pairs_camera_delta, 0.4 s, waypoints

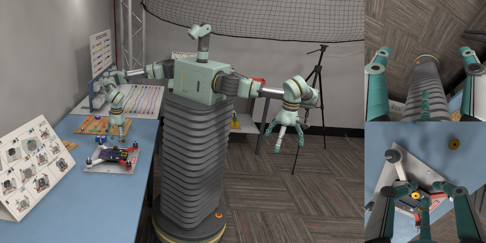R -366 90 1495, -7 91 41, 99 3 10, 36, tips 0 -26 147, 22 13 147, -23 13 147. L 418 86 1115, -7 91 41, -52 32 -79, 142, tips 0 82 147, 71 -41 147, -71 -41 147. Base. Camera 810, 6 -91 -41

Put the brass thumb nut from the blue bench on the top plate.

R: position x=+5 y=-26 z=+84 rotation rx=+3.4 ry=-46.1 rz=-20.9 grip=+1 thumb thumb_x=+0 thumb_y=+0 thumb_z=+0 index index_x=+1 index_y=+0 index_z=+0 middle middle_x=-1 middle_y=+0 middle_z=+0 | L: position x=+0 y=+0 z=+0 | base forward=+0 left=+0 turn_left=+0.0
